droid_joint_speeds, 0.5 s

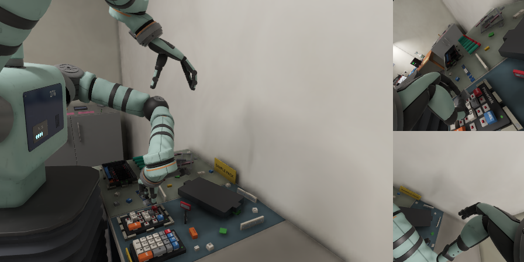R joints 136 47 -88 111 -114 96 -116, 405 3 1225, 0 0 -100, 100 0 0, 81, tips 13 -10 103, 18 89 104, 3 90 105. L joints 79 17 -87 90 147 -137 -92, 327 35 863, 0 1 -100, 56 -83 -1, 5, tips 15 -26 90, 15 -50 92, 5 -37 54. Torso joints 275. Base. Camera 390 -612 1297, 12 95 -30, 99 -12 2

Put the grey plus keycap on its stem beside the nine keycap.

[0.00, 0.00, 0.00, 0.00, 0.00, 0.00, -0.01, 0.00, 0.000, 0.000, 0.000, 0.000, 0.000, 0.000, 0.000, 0.000, 0.000, -0.02, -0.32, -0.07, -0.29, -0.17, -0.03, -0.28, 1.00, 0.000, 0.000, 0.000, 0.000, 0.000, 0.000, 0.000, 0.000, 0.000, -0.002, 0.000, 0.000, 0.000]
